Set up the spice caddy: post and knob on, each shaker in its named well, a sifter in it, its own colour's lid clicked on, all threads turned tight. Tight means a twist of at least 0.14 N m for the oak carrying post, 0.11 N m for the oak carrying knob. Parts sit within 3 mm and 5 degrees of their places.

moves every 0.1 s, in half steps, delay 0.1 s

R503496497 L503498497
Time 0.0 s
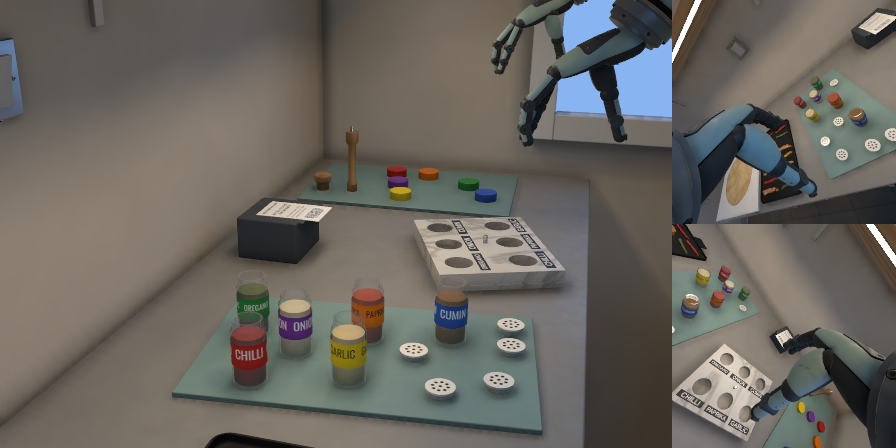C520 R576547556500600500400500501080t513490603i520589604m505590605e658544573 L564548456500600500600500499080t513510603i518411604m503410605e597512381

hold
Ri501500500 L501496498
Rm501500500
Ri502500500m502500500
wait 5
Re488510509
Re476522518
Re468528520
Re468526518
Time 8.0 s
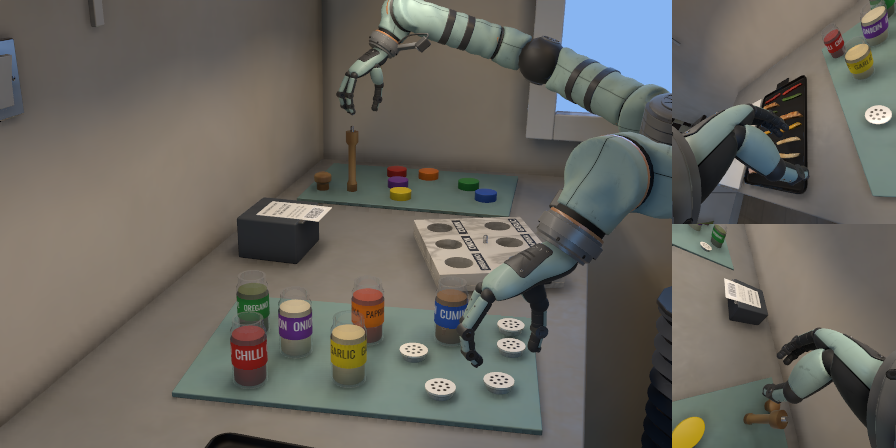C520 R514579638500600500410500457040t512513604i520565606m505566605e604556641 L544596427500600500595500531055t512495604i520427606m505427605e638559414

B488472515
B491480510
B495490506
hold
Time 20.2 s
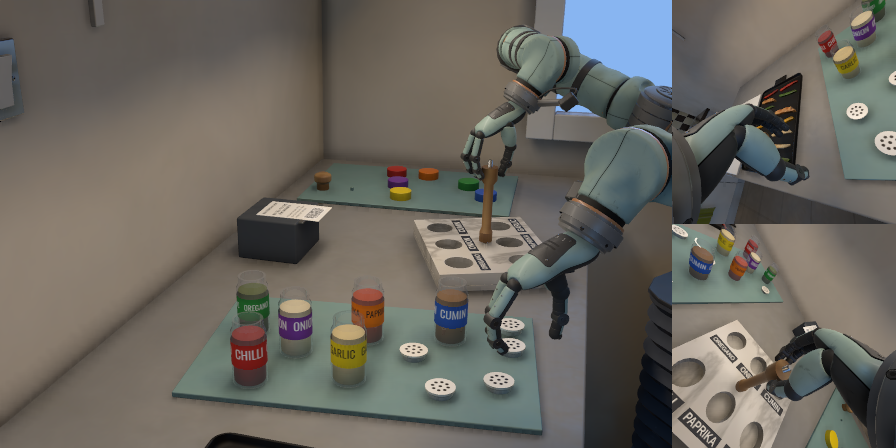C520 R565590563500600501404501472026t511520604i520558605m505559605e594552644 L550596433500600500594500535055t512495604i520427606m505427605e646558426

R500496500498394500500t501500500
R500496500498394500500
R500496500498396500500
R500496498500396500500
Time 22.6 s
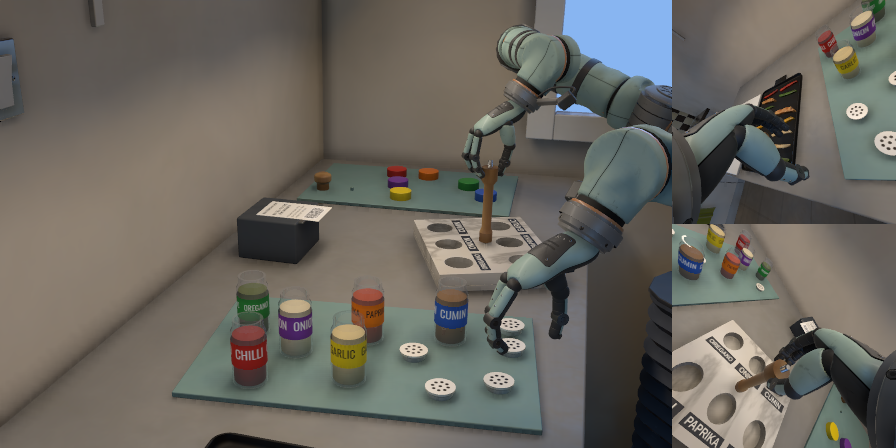C520 R564590563501600499400501498020t512522604i520555605m505554605e591549639 L550596433500600500594500535055t512495604i520427606m505427605e646558426

R501496498503562503500
hold
hold
R500496500502500500500 L502496501
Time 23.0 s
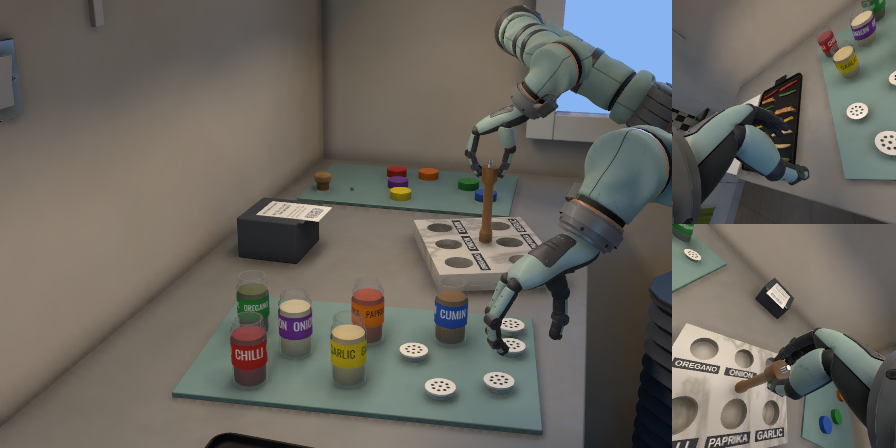C520 R564590563499600499410500544020t511522604i520555605m505555605e588540628 L550596432500600500594500535055t512495604i520427606m505427605e646558426

Rt505515496
Rt504512497i499496499m500494498
R502496500500498500500t501504499i500499499m500498499
Rt500499500i500501500m500501500
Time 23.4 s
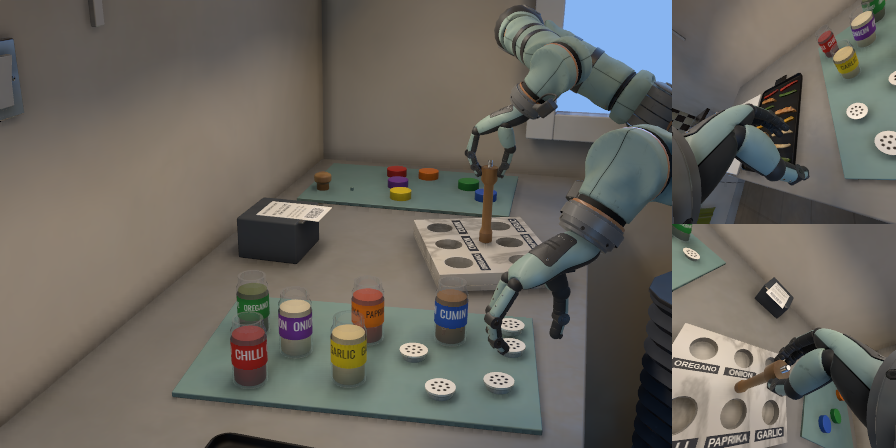C520 R564590563500600500410500544020t511522604i520555605m505555605e588540627 L550596433500600500594500535055t512495604i520427606m505427605e646558426

R500496498502496500500t500499500i500501500m500501500
R501496498502490500500t500498500i500502500m500502500
R502498500500454500500i500502500m500502500
R502498501500416500500t500499500i500501500
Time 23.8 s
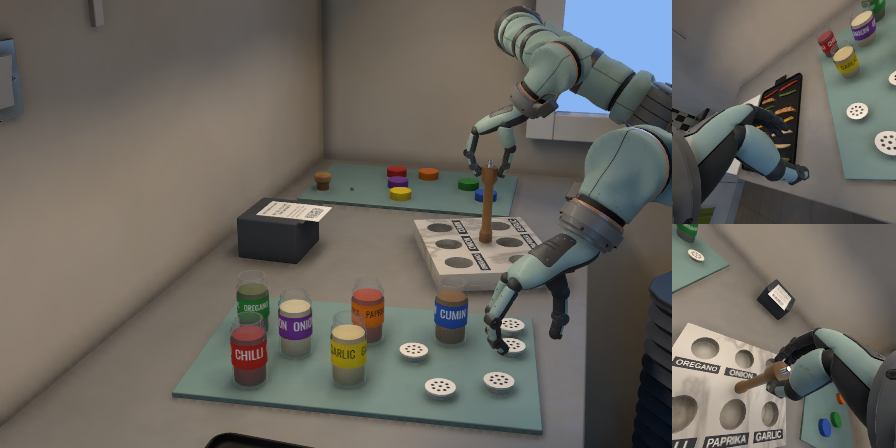C520 R564590563500600500409500541024t511520604i520556605m505556605e588541628 L550596432500600500594500535055t512495604i520427606m505427605e646558426

R503496505500400500500
R503496503498396500500
R502496501498394500500
R502496500500394500500t501500500i500501500m500502500
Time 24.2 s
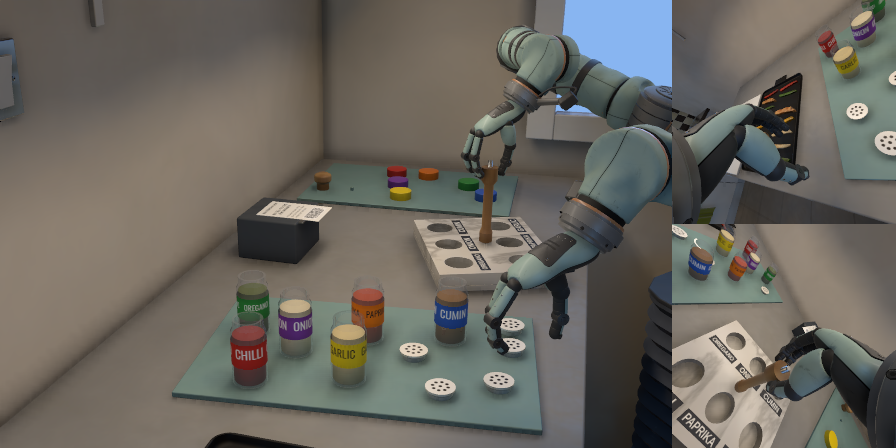C520 R564590563501600500404501472026t511519604i520557605m505558605e594552644 L550596433500600500594500535055t512495604i520427606m505427605e646558426

R500496500498394500500
R500496500498394500500i500502501
R500496500498394500500t501500500
R500498500500396498500
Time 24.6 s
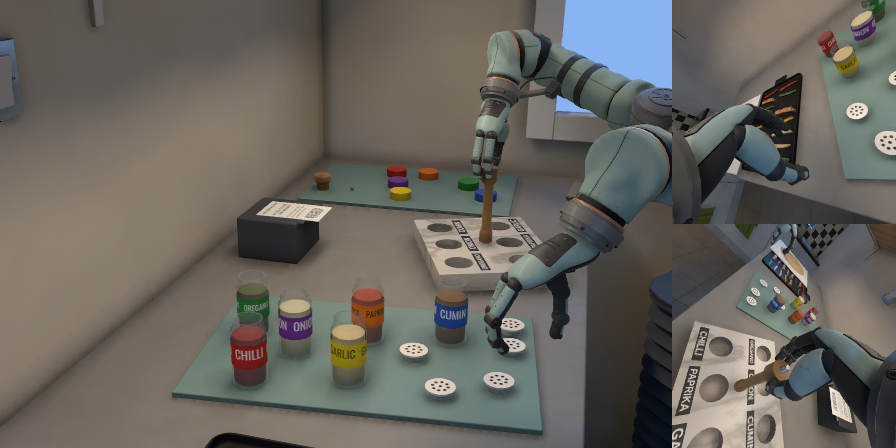C520 R564590563500600501454501411027t511519604i520558605m505560606e601556652 L550596433500600500594500535055t512495604i520427606m505427605e646558426

R502498500500396500500t501500500
R502498500498402500500e447524453
R502496500498438500500
R504496499500478500500
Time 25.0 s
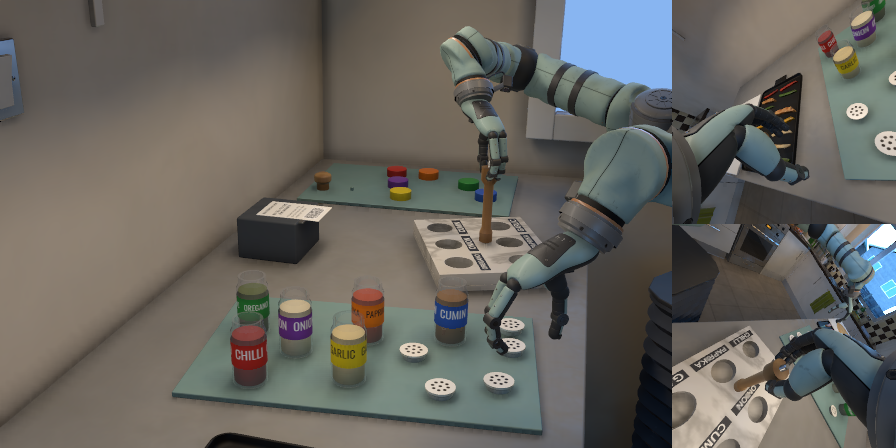C520 R564590563500600500528500404028t512519604i520560606m505560606e592561645 L550596433500600500594500535055t512495604i520427606m505427605e646558426

hold
hold
Rt500502500i500496500m500497500
R502498500500510500500t500504501i500494500m500494500
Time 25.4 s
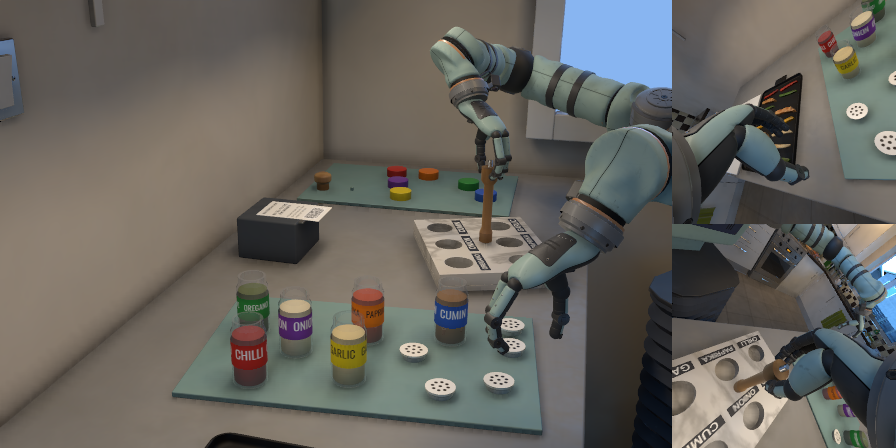C520 R564590563500600500538499407028t512519604i520560606m505560606e591562644 L550596433500600500594500535055t512495604i520427606m505427605e646558426

R502496500500548500500i500494500
R502496501500586502500t500502500i500499500m500494500
R504496501500602502500t501506498i499496499m500498499
R504496501500604500500t502512497i499493498m500496498
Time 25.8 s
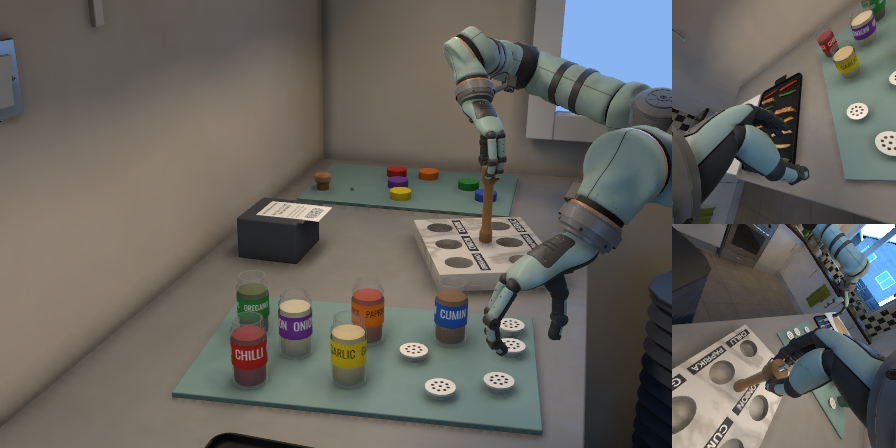C520 R564590563500600500504500400022t512521605i520556606m505555606e596559649 L550596432500600500594500535055t512495604i520427606m505427605e646558426

R502498500498604500500t503517495i499491497m500494496
R502498500498606500500m500493496
R502496500500606500500t503517495i498490497m499492497
R501496498500606502500
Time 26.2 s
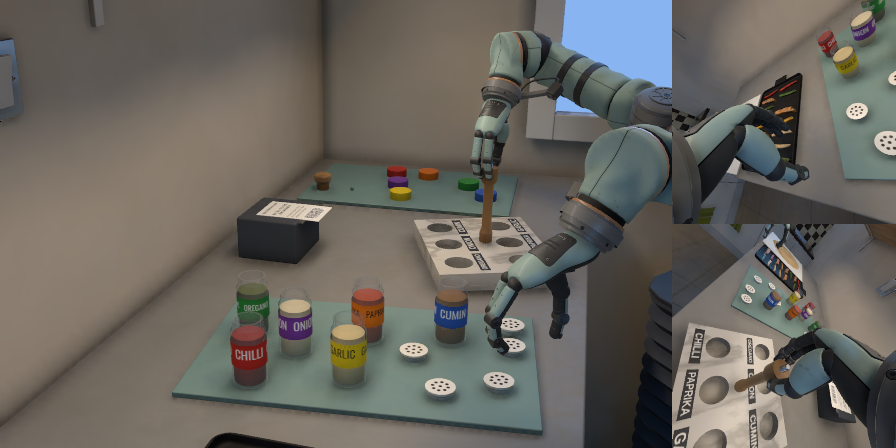C520 R564590563500600500439501420020t511522604i521555605m506555605e600555651 L550596433500600500594500535055t512495604i520427606m505427605e646558426

R501496498500606502500
R501496498500606502500t504517495
R501496498502606501500e459442409
R501496498502598501500
